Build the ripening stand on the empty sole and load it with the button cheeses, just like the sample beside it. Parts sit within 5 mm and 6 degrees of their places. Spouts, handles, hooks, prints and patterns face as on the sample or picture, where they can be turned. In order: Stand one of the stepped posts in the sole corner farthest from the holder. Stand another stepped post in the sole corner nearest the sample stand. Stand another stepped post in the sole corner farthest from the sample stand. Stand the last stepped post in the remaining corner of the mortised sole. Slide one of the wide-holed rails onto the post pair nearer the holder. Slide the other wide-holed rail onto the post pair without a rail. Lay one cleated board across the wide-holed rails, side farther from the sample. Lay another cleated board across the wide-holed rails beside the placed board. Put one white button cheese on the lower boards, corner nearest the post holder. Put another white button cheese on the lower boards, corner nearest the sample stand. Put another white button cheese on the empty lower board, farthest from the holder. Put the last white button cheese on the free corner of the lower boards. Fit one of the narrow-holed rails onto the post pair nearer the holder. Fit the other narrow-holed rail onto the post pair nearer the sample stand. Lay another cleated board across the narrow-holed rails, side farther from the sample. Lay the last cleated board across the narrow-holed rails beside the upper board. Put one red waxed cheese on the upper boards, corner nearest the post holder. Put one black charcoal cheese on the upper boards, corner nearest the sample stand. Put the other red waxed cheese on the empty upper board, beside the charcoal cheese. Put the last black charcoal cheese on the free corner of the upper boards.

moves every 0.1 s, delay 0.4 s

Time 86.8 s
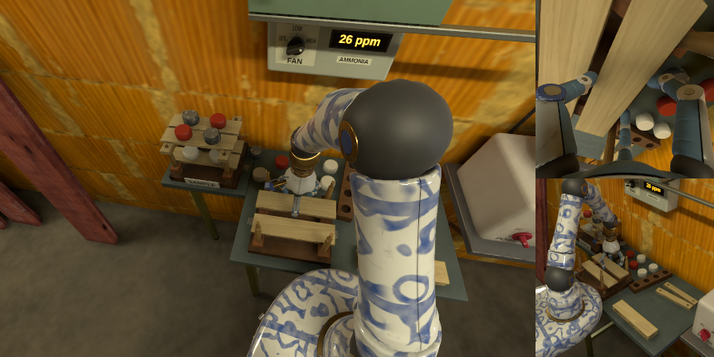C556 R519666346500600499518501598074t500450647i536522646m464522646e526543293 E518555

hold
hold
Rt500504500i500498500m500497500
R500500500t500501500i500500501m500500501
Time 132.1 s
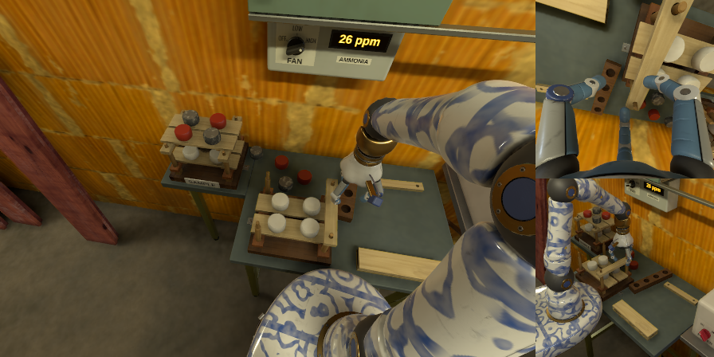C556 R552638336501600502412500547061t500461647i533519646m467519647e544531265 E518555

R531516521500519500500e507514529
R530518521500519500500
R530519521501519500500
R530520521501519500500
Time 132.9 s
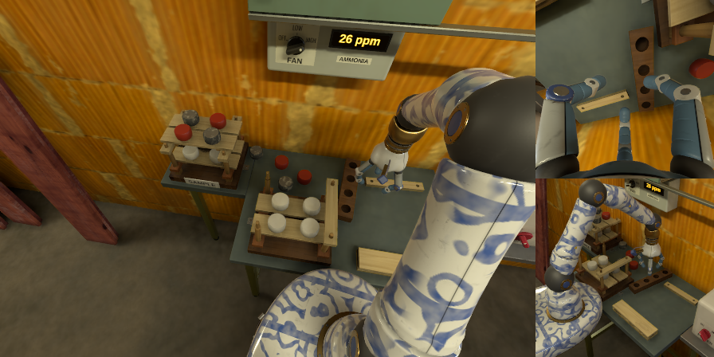C556 R578651353501600500451500587061t500461647i533520646m467519647e552541290 E518555

R530525521501518500500
R530527521501518500500
R529528520501518500500
R526528518501517500500
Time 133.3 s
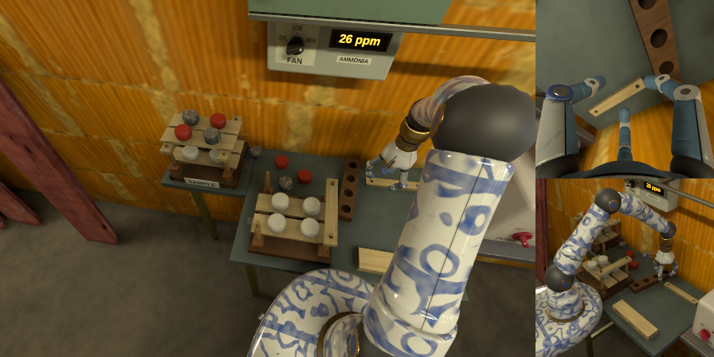C556 R589659361500600499474501597061t500461647i533520646m467519647e558551302 E518555

R519524513501512500500
R511518508501507499500
R505510504501503499500
R501504502
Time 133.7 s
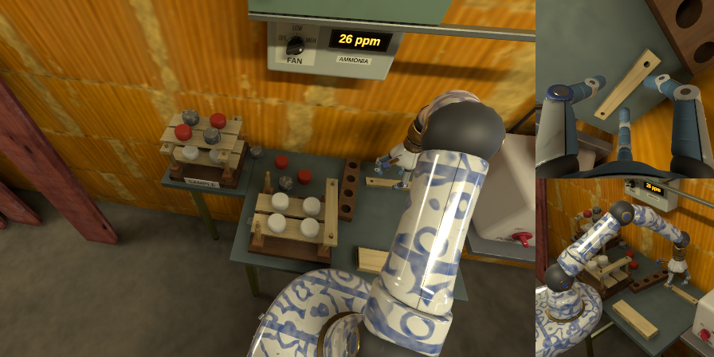C556 R602670370500600499501501600061t500461647i533520646m467519647e566565312 E518555

R500500501500501500500
R500500500
R500500500500500500500
hold
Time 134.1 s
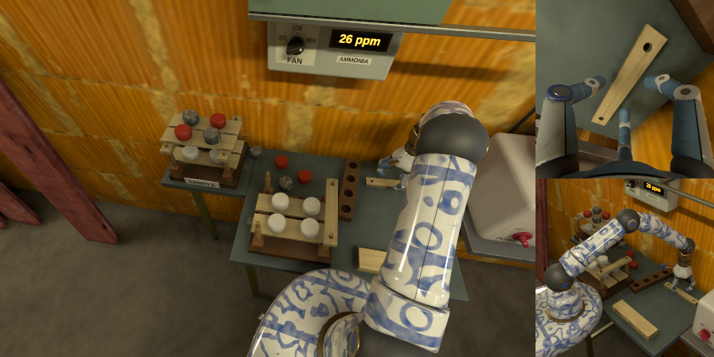C556 R608679374500600500514500599061t500461647i533520646m467519647e569574317 E518555

hold
R500506501500499500500
R501511501
R501512501
R500510500
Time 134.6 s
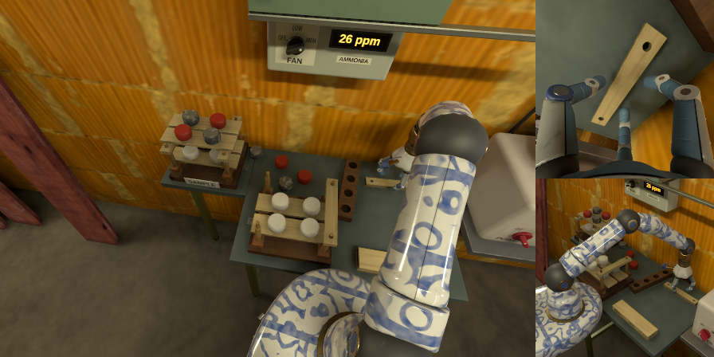C556 R608679374500600500515500599061t500461647i533520646m467519647e569574317 E518555

R499506500
hold
hold
hold
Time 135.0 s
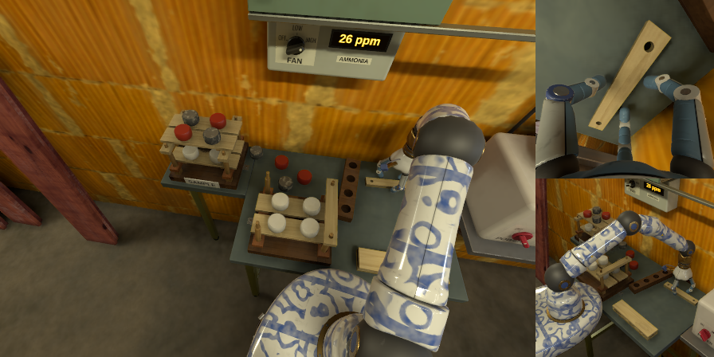C556 R608682375500600500514500599061t500461647i533520646m467519647e570577318 E518555

Rt500506500i496497500m505497500
Rt500511500i491494500m510494500
Rt500512500i490494500m510494500
Rt500501500i499499500m501499500
Rt500503498i496498498m504497498
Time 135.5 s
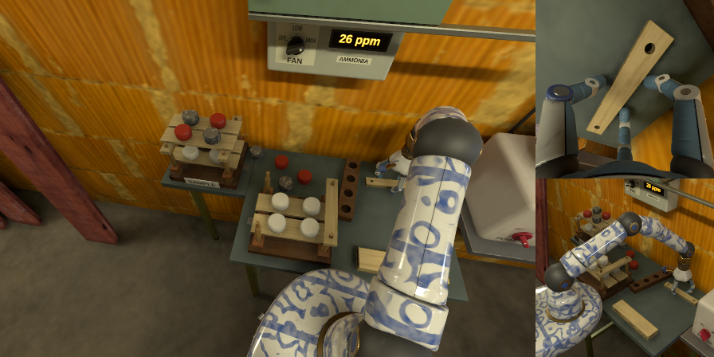C556 R608684375500600500514500599061t500462647i533519646m467519647e570577318 E518555

Rt500505498i496496498m505496498
R500495500t500507498i494496498m506496498
R500487500i496497499
R500475500i497497499
R499464499500499500500i499496499m502496499
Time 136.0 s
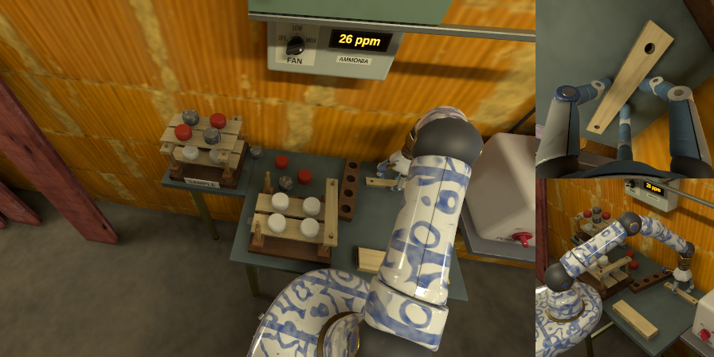C556 R608684375500600500514500599044t500470647i526515646m475515646e570577318 E518555

R495456498500498500500
R488451496500495500500
R479452493500492500500
R472455490500489500500m500495499
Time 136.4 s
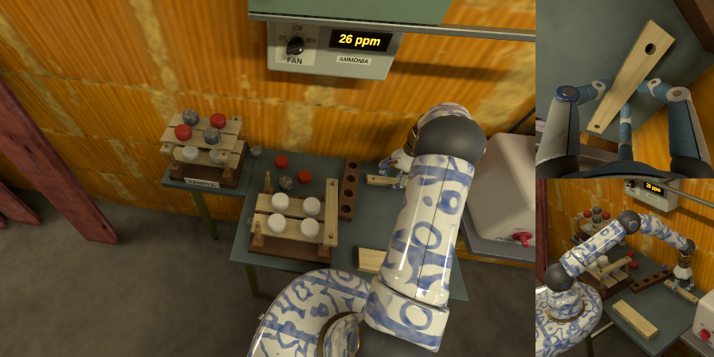C556 R608680375500600500514500599038t500471646i522515645m479514646e569574317 E518555

R465461488499487500500
R460466486499485500500
R456471484499484501500
R454475483499483501500i500496500
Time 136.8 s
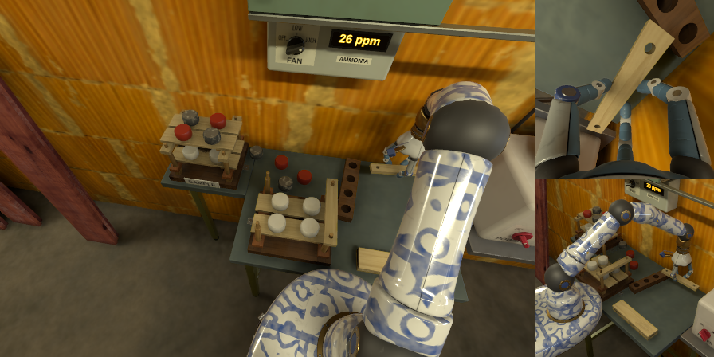C556 R603659373500600501507499600038t500471646i522514645m479514646e565562310 E518555

R452479483499482500500
R451482483499481500500
R449485482499481501500
R450488482499481501500
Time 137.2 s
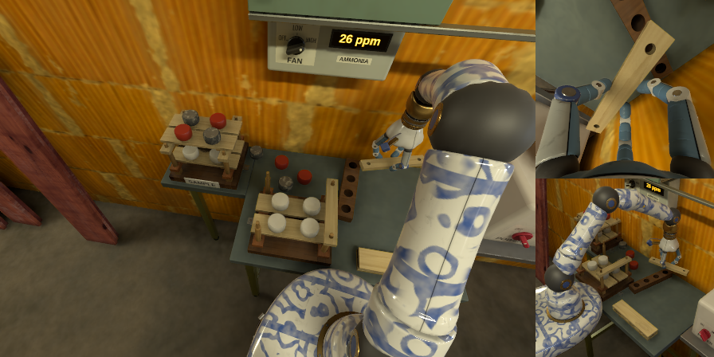C556 R587644367500600501486499599038t500471646i522514645m478514645e556548300 E518555

R450490482500481500500
R450491483500481501500
R450493482499481501500
R450495482499481500500i501495499m499495499
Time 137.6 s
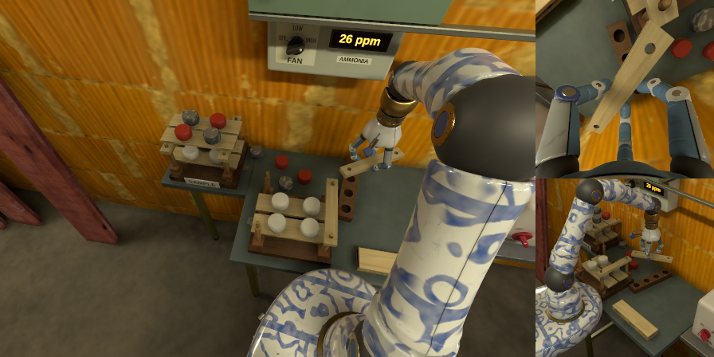C556 R569637361501600500463500593038t500470646i522514646m478514645e548540289 E518555

R450496482500482500500
R450497482500482501500
R450499482499481501500
R451501482499481501500
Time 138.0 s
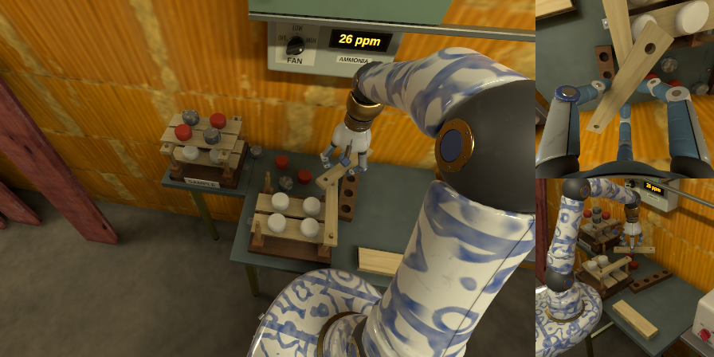C556 R547633354500600501438500579038t500470646i522514646m478514645e542535279 E518555

R450502482499481501500
R450504482500481501500
R452507483500482500500
R456509484500484500500
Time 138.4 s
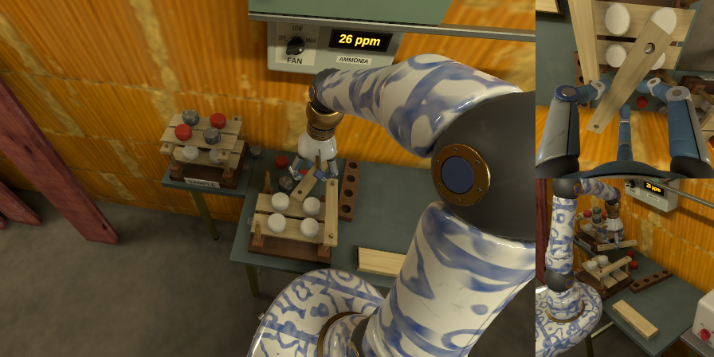C556 R523632345501600500417500556039t500470647i523513645m478513645e538533274 E518555

R465510488500487501500
R480511492500492501500e490502505
R491509496500496501500e493502503
R497505499
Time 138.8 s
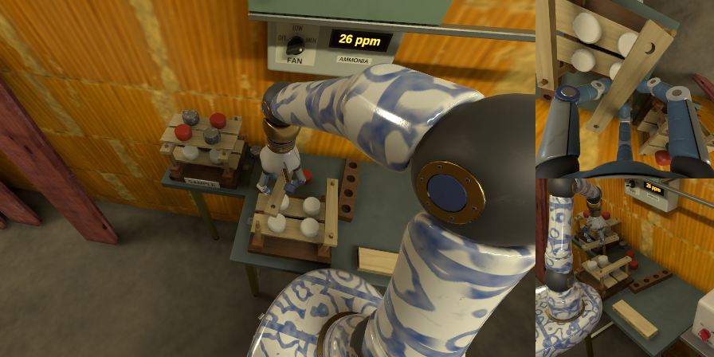C556 R504633339500600500406500534039t500470647i523513645m478513645e533533273 E518555

hold
hold
hold
hold
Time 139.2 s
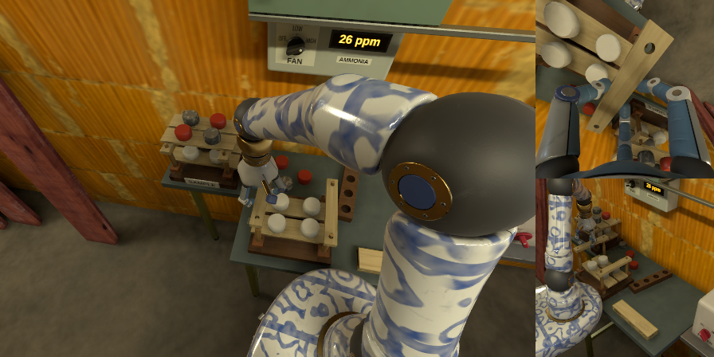C556 R491638334500600500402500518039t500470647i523513645m478513645e530534275 E518555

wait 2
R500502499500500499500
R501505499500499498500
R501506499500499498500
R500506500
R500504500
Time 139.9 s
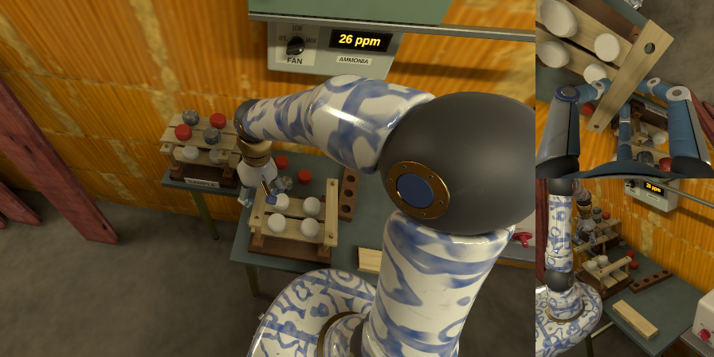C556 R491638334500600500402500518039t500470647i523513645m478513645e529534276 E518555

R500503500
hold
hold
hold
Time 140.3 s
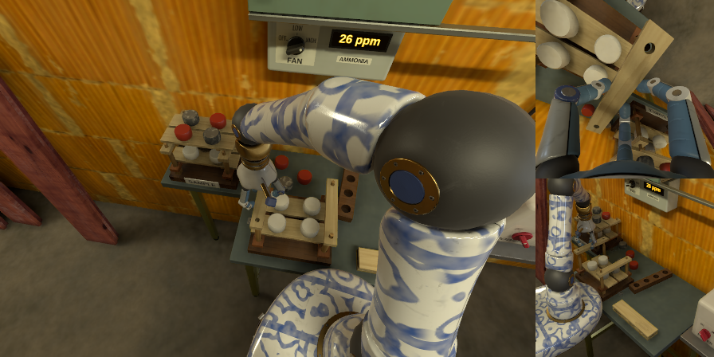C556 R491641334502600500401502517039t500470647i523513645m478513645e528535277 E518555

R500509500
R500517500
R501516500
R501509500
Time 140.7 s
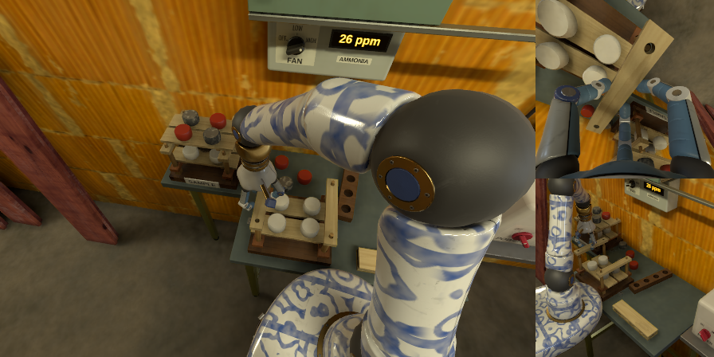C556 R491642334502600500401502517039t500470647i523513645m478513645e528535277 E518555

R501504499
hold
R500501500
hold
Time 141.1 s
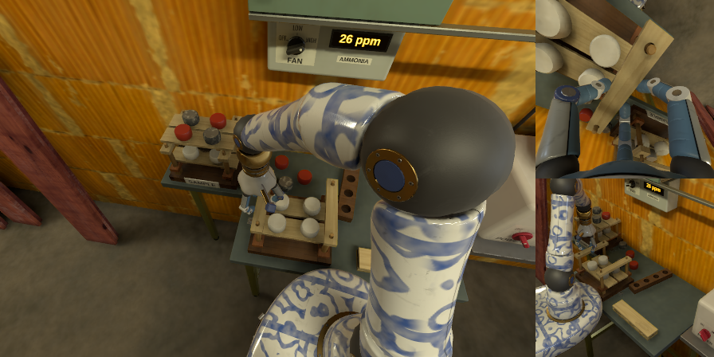C556 R491647334502600500401502517039t500470647i523513645m478513645e527537280 E518555

Rt500506498i501497500m500497500
R500500500t500502499i500499500m500499500
Rt500499500i501500500m499500500
Rt500499500i501501500m499501500
Rt500498500i502501500m498501500
R500499500t500498500i503501500m497501500
R500497500t500495500i506503500m494503500
R501489500500501500500t500490500i511506501m489506501
R505480499500502500500t500486500i515508501m485509501
R516474497500507500500t500484500i517510501m483510501
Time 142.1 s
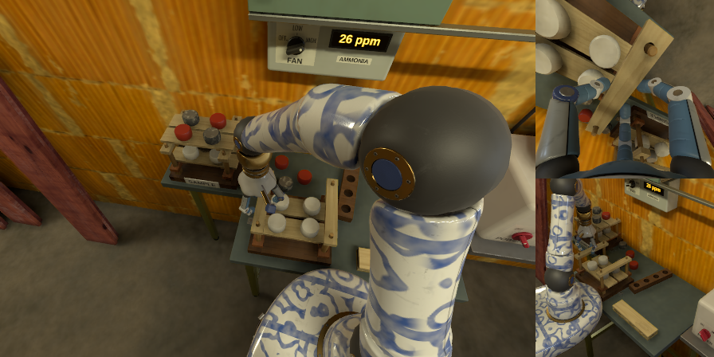C556 R491648334502600500401502517042t500468647i523514645m477514645e527537281 E518555

R528473496500512500500t500484500i516509501m484509501
R537479494500516500500t500490500i511506500m489506500
R541486493500518500500
R542491492500519500500
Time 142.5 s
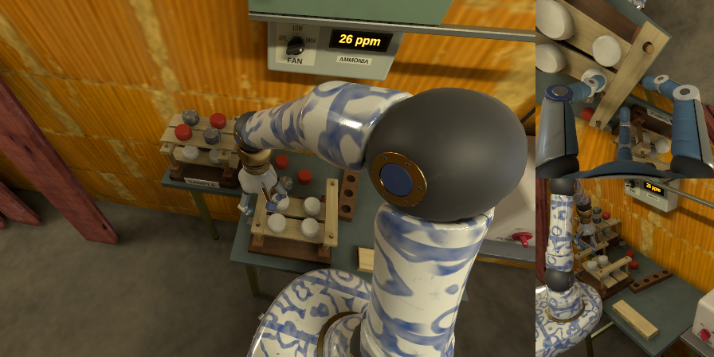C556 R492644334502600500402502518065t500457647i534520646m466520646e528535278 E518555

R542495491499519500500
R543498491499519499500
R543499491500519499500
R542501490500519499500
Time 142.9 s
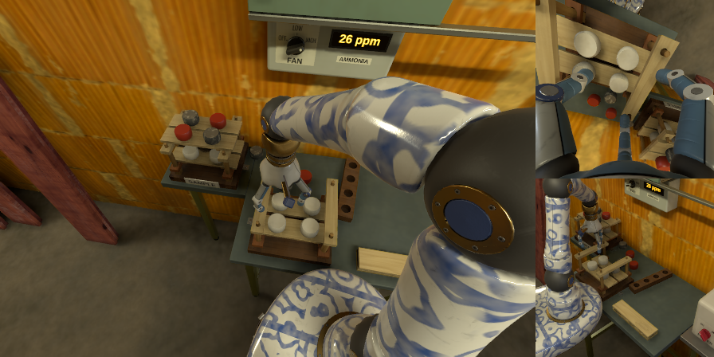C556 R507635331501600501408501539098t500442647i550528647m451528647e535531267 E518555

R542503489500519500500
R542506489500519500500
R542507488499519499500
R542508487499519499500
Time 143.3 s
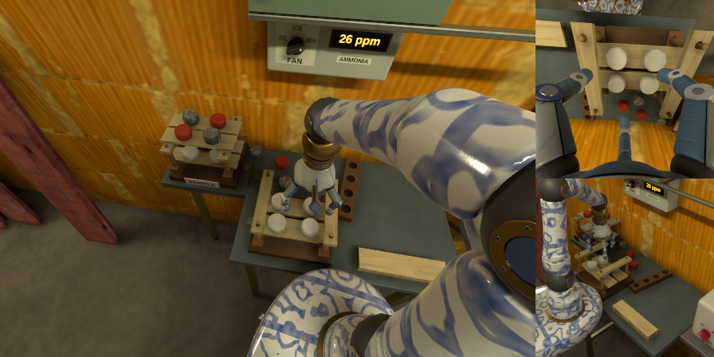C556 R525633327501600500423501563100t500442647i550529647m450529647e539530259 E518555

R542509487500519499500
R542511486500519499500
R542513485500518500500
R542516485500519500500
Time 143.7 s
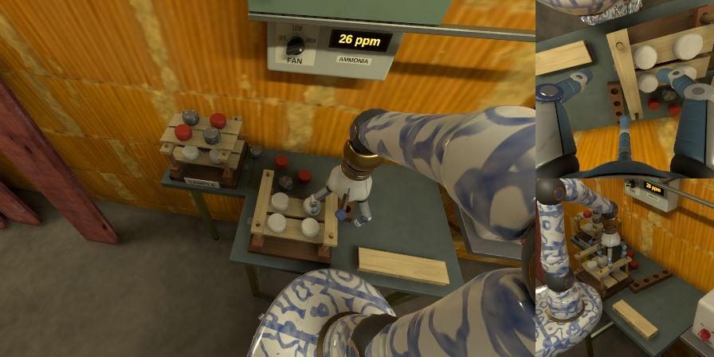C556 R541635323500600500441500581100t500442647i550529647m450529647e541529254 E518555

R542519484500519499500
R542522484500519499500
R541526484500518499500
R539532484500518499500
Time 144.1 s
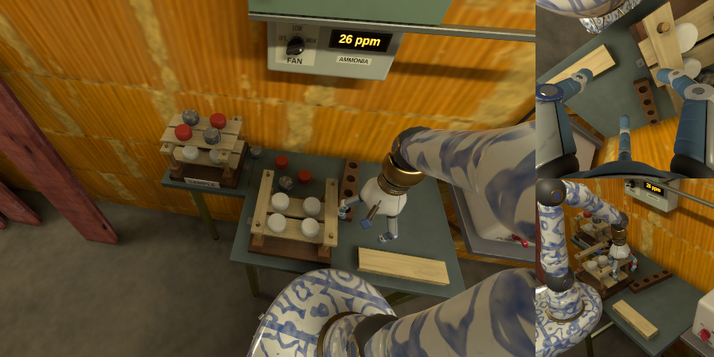C556 R561640316500600499469501595100t500442647i550529647m450529647e543529254 E518555

R536536484500516499500
R530540487500513499500
R522541490500510499500
R512534494500506499500
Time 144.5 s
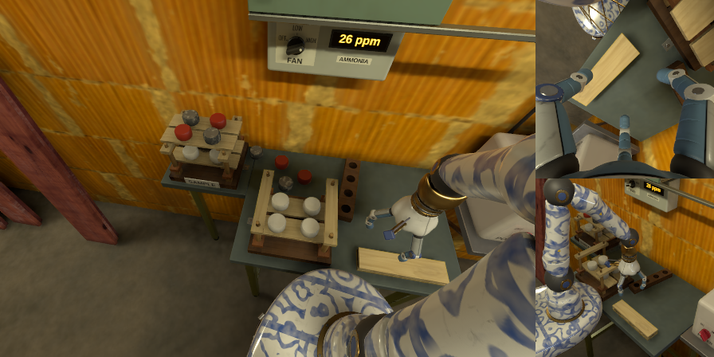C556 R579650309499600500496500600100t500442647i550529647m450529647e547530261 E518555

R505523498
R501512499
R500505500
hold
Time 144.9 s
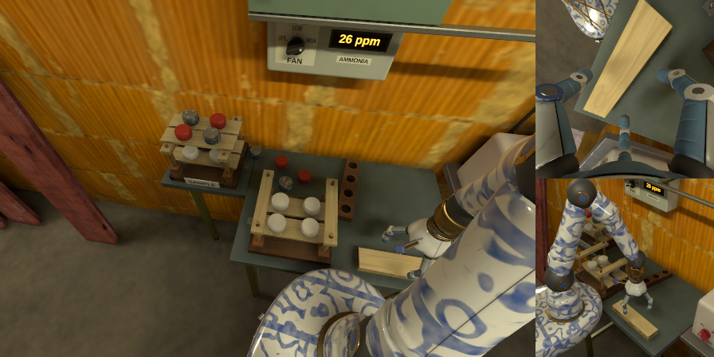C556 R591666303499600500517501599100t500442647i550529647m450529647e558535276 E518555

R499500500
hold
R500500500
hold
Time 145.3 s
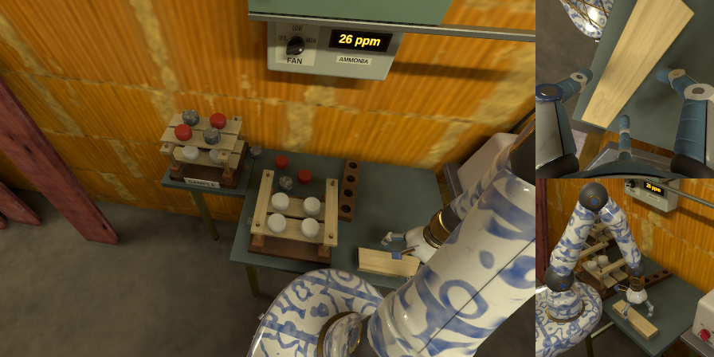C556 R593673302500600500519500598100t500442647i550529647m450529647e562538281 E518555

hold
R500506501
R500512502
R500513501
R500510500
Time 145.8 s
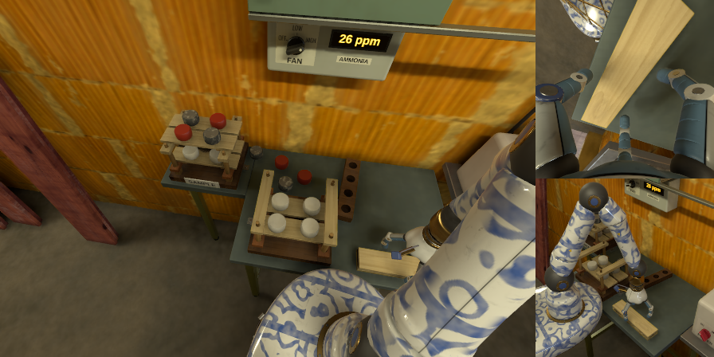C556 R593673302500600500518500598100t500442647i550529647m450529647e562539281 E518555

R500505500
hold
R500500500
hold
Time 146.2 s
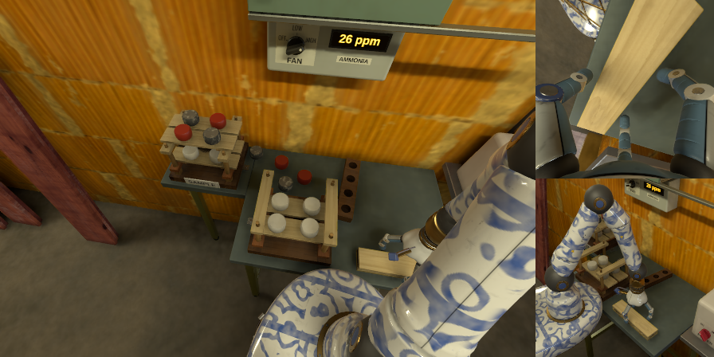C556 R593678303500600500518500598100t500442647i550529647m450529647e565541284 E518555

Rt500504500i497499500m502498500
Rt500509500i492496500m507496500
Rt500512500i489494500m511494500
Ri491494500m509495500
Rt500493500i496497500m504497500
Rt500500499i499499500m501498500
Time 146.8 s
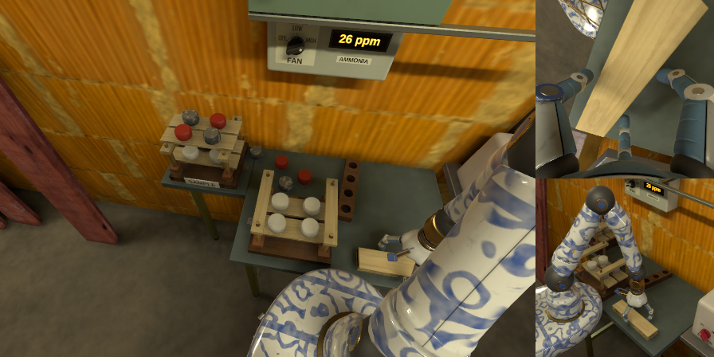C556 R593679303500600500518500598096t500444647i549528646m451528647e566542285 E518555

Rt500506499i496497499m504497499
Rt500509499i494496499m506496499
R500498500t500508499i493495499m507495499
R500491500
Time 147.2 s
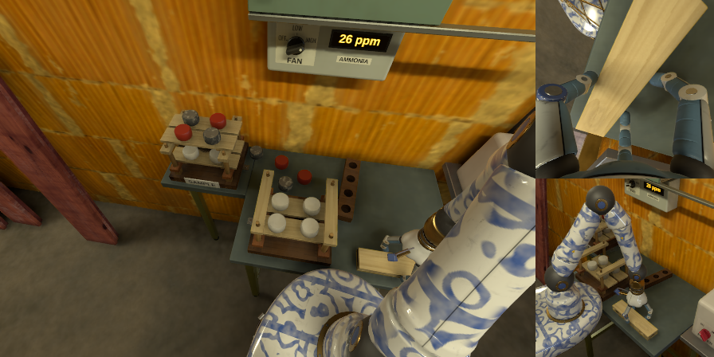C556 R593679303500600500518500598081t500448647i540524647m460524647e566541285 E518555

R500481500
R499468501t500508500i498495500m502495500
R498457502
R493450504
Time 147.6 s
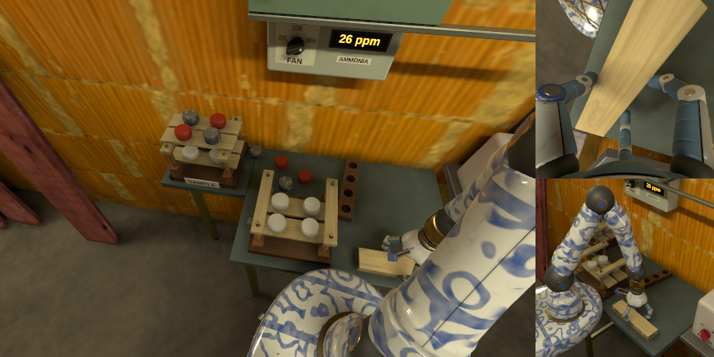C556 R593678303500600500518500598075t500450646i536523646m464523646e566541284 E518555

R487448506
R479450510
R472454513
R464461516i499494499m501494499
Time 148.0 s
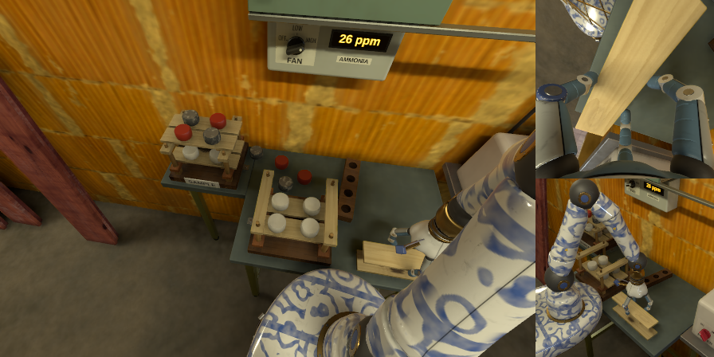C556 R592663303500600500518500598074t500450647i536523646m464523646e557535275 E518555

R458467518
R454474519
R451480519
R447485518500499501500t500508499i500495500m500495500
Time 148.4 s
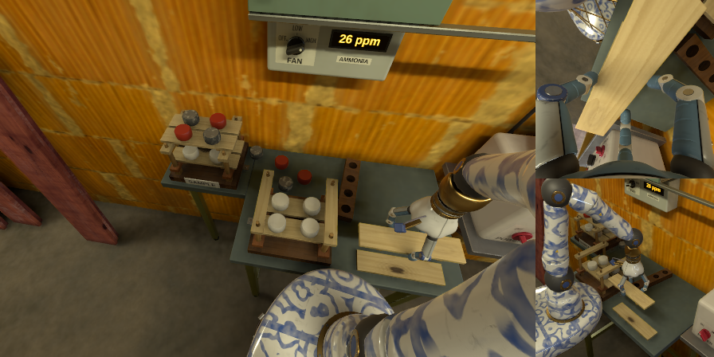C556 R582642308501600500519500598074t500450647i536523646m464523646e547529257 E518555

R446490517
R445495516
R445499516
R444503515
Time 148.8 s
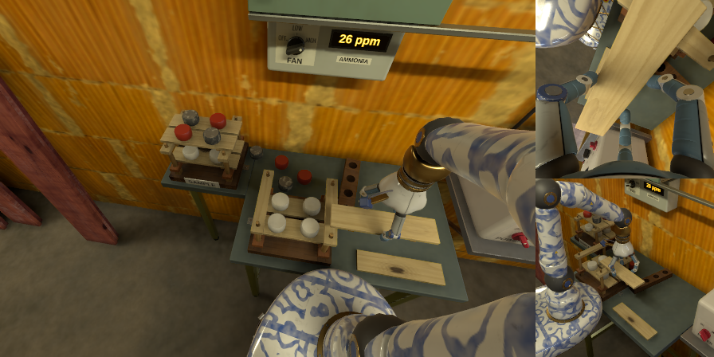C556 R563632316501600500519500598074t500450647i536522646m464522646e543529248 E518555

R445507513
R447511511
R452515509
R466516505
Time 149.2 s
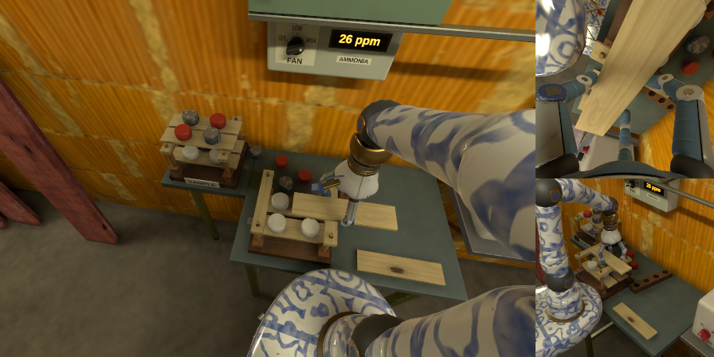C556 R540630322501600500518500598074t500450647i536522646m464522646e541529250 E518555

R482514503
R493510501
R497505500
hold
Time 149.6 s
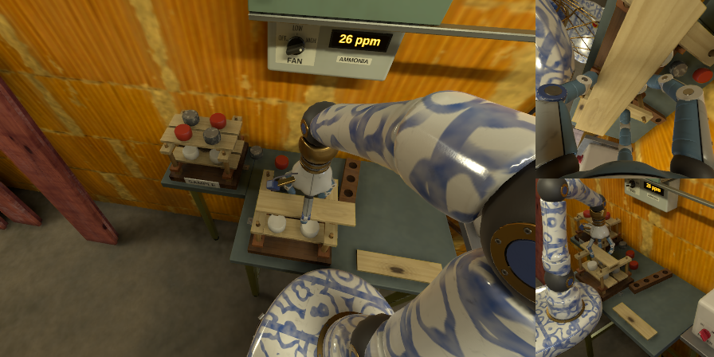C556 R519635327501600500518500598074t500450647i536522646m464522646e538530260 E518555

hold
hold
hold
hold
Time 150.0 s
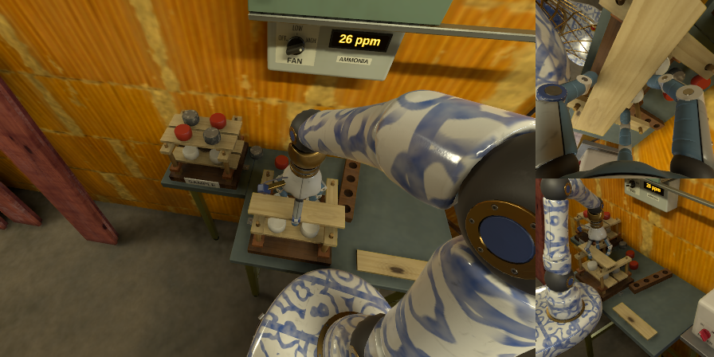C556 R516639327500600500518500598074t500450647i536522646m464522646e537530264 E518555

R501504501501499500500
R501509501502499500500
R501512501
R501511500
R500508500
R500504499
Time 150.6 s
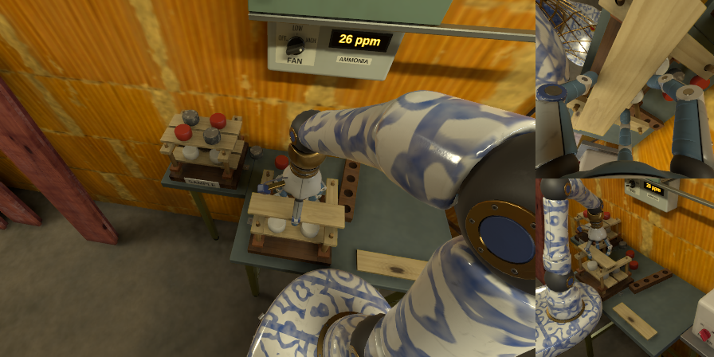C556 R516639327500600500518500598074t500450647i536522646m464522646e537531264 E518555

hold
R500500500
hold
hold
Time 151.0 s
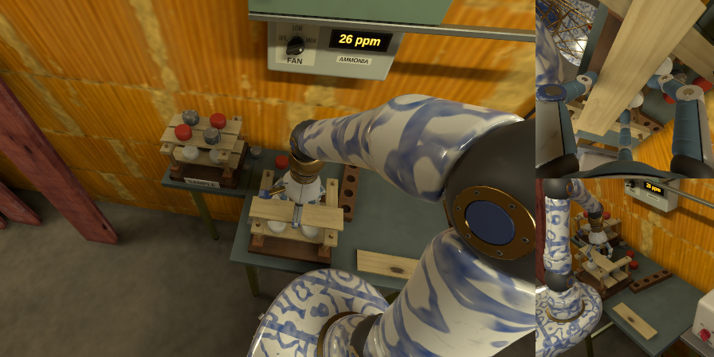C556 R516644328500600502517498599074t500450647i536522646m464522646e537531267 E518555

Rt500504500i500497500m500497500
Rt500501500i501500500m501500500
R500499500t500499500m499500500
Rt500499500i502501500m498501500
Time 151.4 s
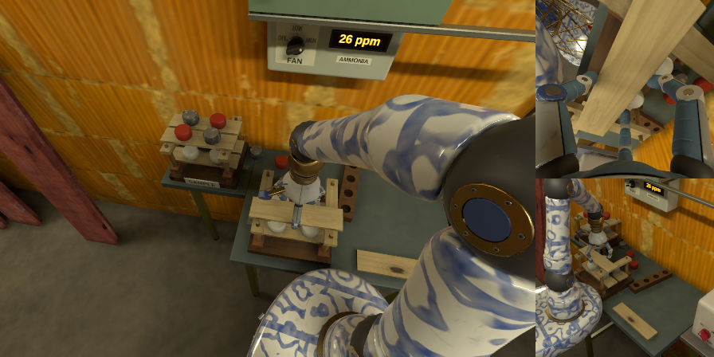C556 R516645328500600502517498599074t500450647i536522646m464522646e537531267 E518555

Rt500498500i503501500m497501500
R501498500t500497500i503501500m496501500
R502491500t500492500i511505500m489505500
R506484499t500492500i511506500m488506500
R519480496t500496500i509504500m491504500
R533480494t500501500
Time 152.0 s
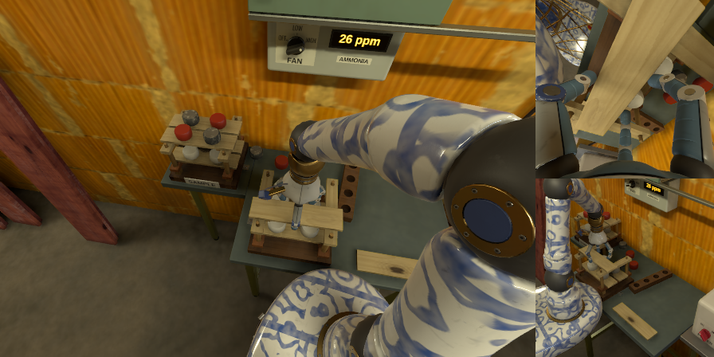C556 R516644328500600502517498599078t500448647i538524647m463524646e537531267 E518555

R543485491
R549491489
R552496488499501499500
R553500487
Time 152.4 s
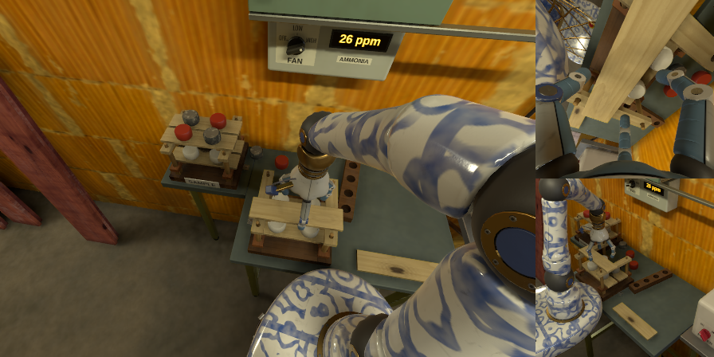C556 R522638327500600502517498599100t500440647i549529647m451529647e538530261 E518555

R552504486
R551507484
R550512483499501499500
R549516483
